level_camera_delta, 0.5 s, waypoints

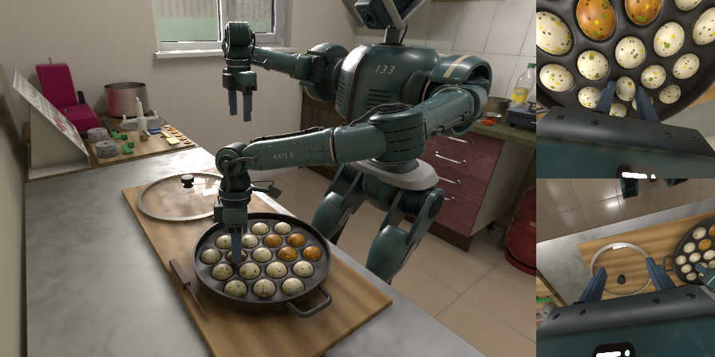R -77 244 904, 0 100 0, 57 0 -82, 68. L -61 455 551, 1 99 -14, 7 -14 -99, 35. Base. Camera 508, 1 45 89, 100 -2 0

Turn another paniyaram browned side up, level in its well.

R500500500 L485478524515500501508 B500500500
